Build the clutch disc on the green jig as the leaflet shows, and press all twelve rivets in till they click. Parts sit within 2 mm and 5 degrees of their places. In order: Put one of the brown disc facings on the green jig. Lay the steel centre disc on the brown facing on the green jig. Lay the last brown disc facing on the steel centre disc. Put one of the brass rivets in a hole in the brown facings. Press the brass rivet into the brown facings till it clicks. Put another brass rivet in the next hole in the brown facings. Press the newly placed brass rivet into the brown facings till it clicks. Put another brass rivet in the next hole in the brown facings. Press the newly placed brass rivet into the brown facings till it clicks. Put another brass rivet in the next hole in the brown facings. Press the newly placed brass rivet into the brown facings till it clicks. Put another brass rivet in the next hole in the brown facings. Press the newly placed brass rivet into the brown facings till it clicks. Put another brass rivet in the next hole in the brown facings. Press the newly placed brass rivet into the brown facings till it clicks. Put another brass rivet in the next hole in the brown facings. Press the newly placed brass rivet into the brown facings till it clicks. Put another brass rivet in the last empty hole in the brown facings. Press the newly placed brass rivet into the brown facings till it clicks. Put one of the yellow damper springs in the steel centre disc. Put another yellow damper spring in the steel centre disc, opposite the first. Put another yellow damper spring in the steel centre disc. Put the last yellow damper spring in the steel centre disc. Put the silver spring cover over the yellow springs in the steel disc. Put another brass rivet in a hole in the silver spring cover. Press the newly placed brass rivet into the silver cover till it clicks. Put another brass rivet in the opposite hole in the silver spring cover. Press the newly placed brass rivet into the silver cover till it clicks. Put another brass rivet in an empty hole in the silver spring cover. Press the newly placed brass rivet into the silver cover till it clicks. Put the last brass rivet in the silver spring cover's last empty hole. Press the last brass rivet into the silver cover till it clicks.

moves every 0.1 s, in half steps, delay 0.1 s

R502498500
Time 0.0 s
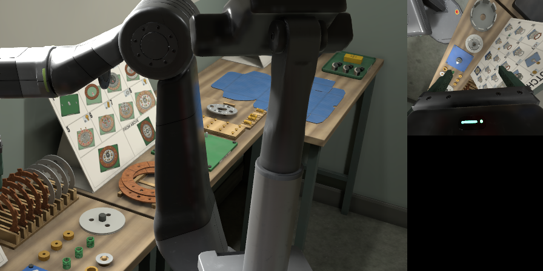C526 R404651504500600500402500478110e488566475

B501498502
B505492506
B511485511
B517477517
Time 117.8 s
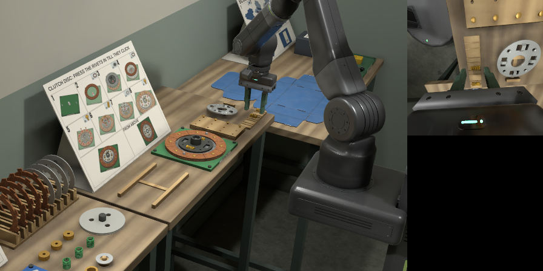C526 R554719753500600500409500542042e570584703

hold
hold
hold
R500498496
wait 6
R500506498
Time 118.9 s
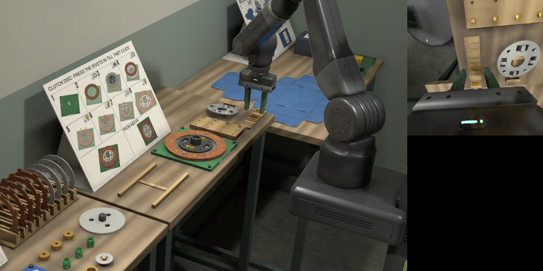C526 R554719753500600500409500542042e570584702

R500514498
R500518498
R502516498
R502508498
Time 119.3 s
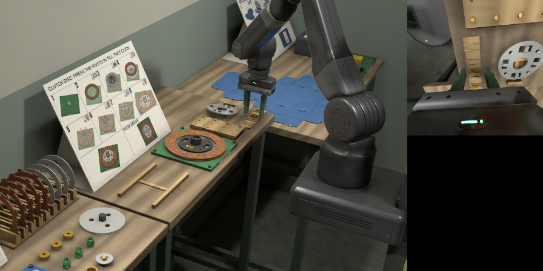C526 R553722753500600500409500542042e569585704

hold
hold
R500498498500500500460
R500498498500500500460
R502500498500500500460
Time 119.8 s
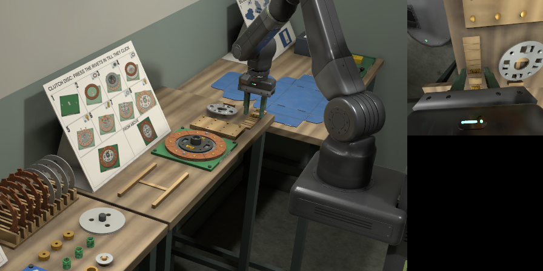C526 R553723753500600500409500542041e568586705

R502498498500500502470
hold
R502498498502500500500
R500494498
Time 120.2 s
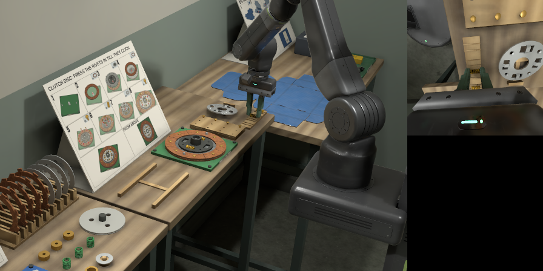C526 R554723753500600500409500542023e568586705

R500482498500500500500
R495466490500494500500
R488450477500486500500
R481452465500478500500
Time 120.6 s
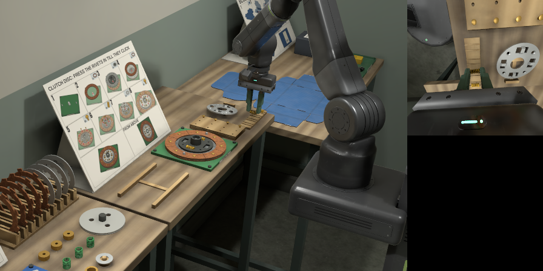C526 R553718752500600500408500539023e570584702

R476470456500470500500
R472488450500464500500
R470496448500464500500
R470498450500466500500
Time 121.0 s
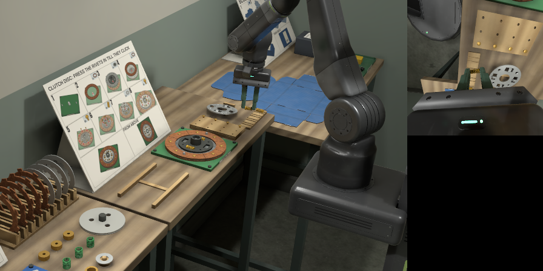C526 R547712742500600501401500517023e570579693

R470500450500466500500
R472500450498464500500
R472498450498464500500
R470498450500464500500
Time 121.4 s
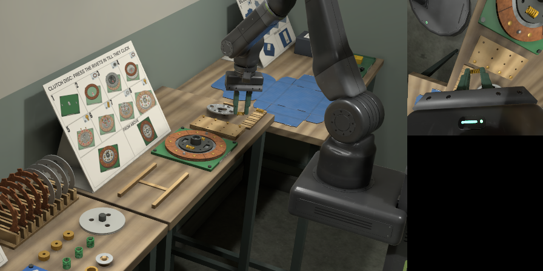C526 R540712731500600500401500489023e567577687

R470500448500466502500
R470498450500466502500
R472498450500464500500
R472500450498464500500
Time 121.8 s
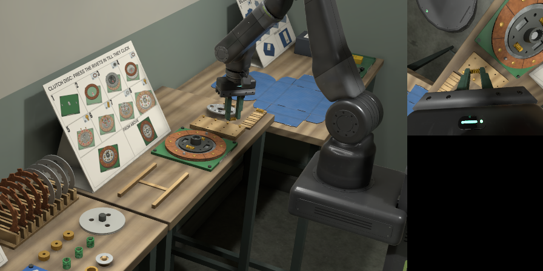C526 R533712720500600501407500463023e565576680

R470500450498466500500
R470498450500466500500
R472498450500464500500
R472498450500464500500
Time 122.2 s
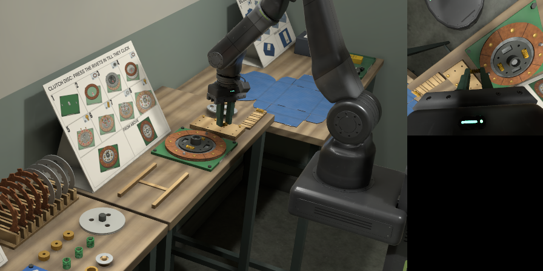C526 R527712710500600501420500440023e562576674

R472500450498466500500
R472500452498466502500
R472498452500464502500
R472502452500466500500
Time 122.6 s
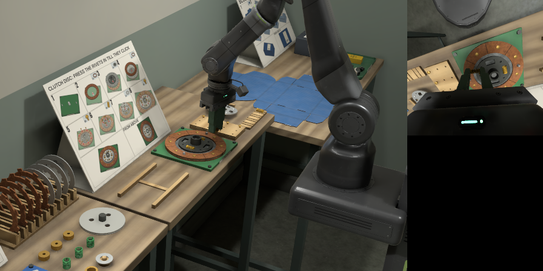C526 R520712699500600500439500420023e560576668

R474512456500470500500
R481522467498478500500
R493526485498488500500
R498522498
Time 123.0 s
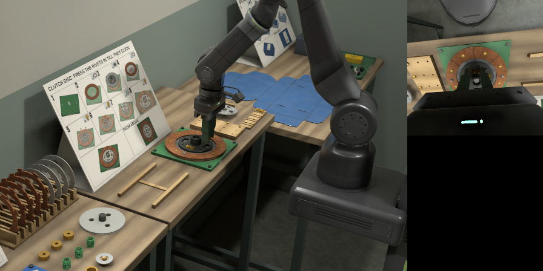C526 R515716691500600500457500410023e555577664

R502510500
hold
hold
hold
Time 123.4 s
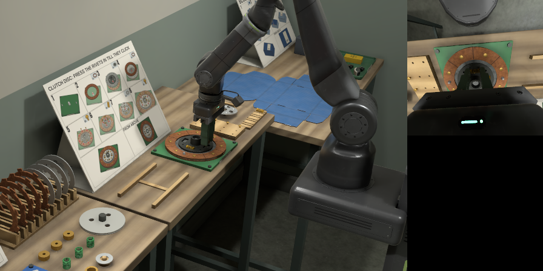C526 R515718691500600500457500410023e553579665

hold
R502500502
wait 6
R502502500
R502504500
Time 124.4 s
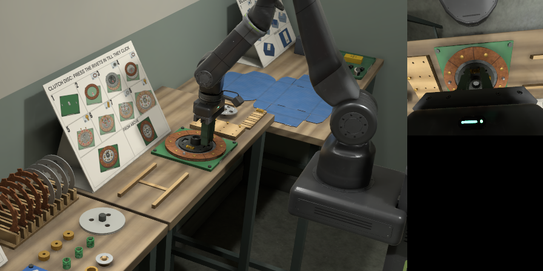C526 R515718691500600500457500410023e553579665

R502506500
R502508500
R502510500
R502508500
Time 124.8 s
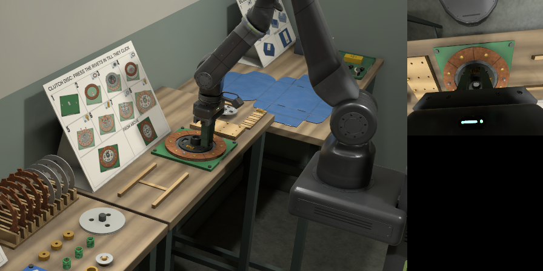C526 R515719691500600500457500410023e551580665

R502504500
hold
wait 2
R504498502500502500510
hold
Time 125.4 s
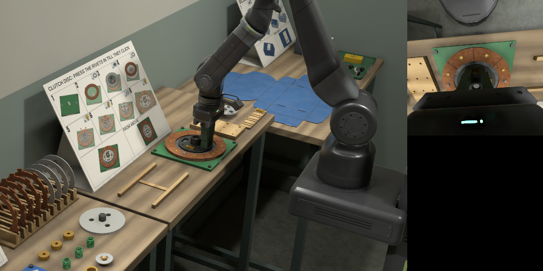C526 R515721691500600500457500410023e550580665

hold
hold
hold
hold
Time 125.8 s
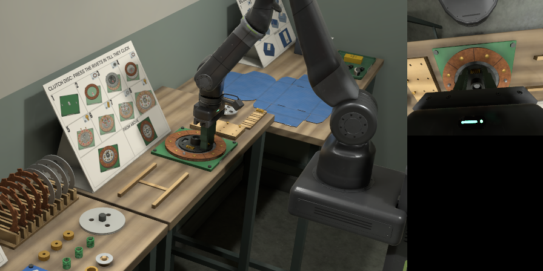C526 R515721691500600500457500410033e551580666

R502498500
R502484500
R504470504500502500509
R516468523500514500500
R527474542500526500500
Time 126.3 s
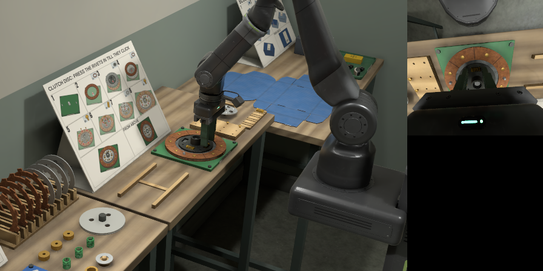C526 R516717692500600500456500410033e553579665

R534484553500534500500
R537494559502536500500
R539500559502536500500
R539500559500538500500
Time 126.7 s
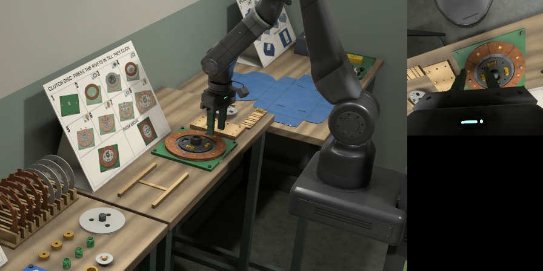C526 R522714703500600500436500423042e559577670

R539498559500538500500
R537498559502536500500
R537500559502536500500
R537500559500538500500
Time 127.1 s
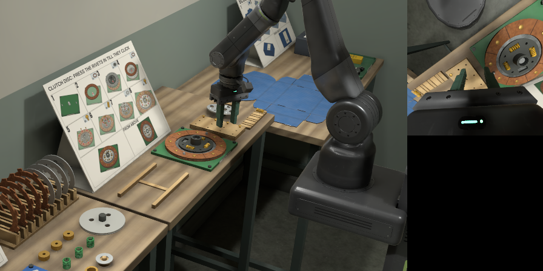C526 R530714716500600500417500444042e562577678

R539498557500538500500
R539498557502536500500
R537498559502536500500
R537500559500536500500
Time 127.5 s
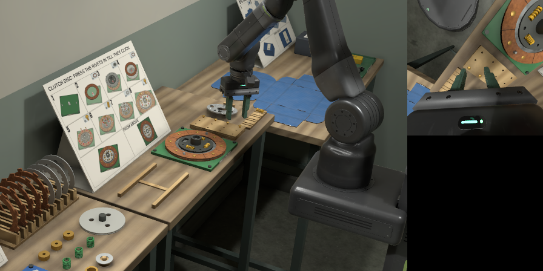C526 R538714729500600500405500470042e565578686

R539500557500536500500
R539498557502538498500
R537498557502538498500
R537500557500536500500
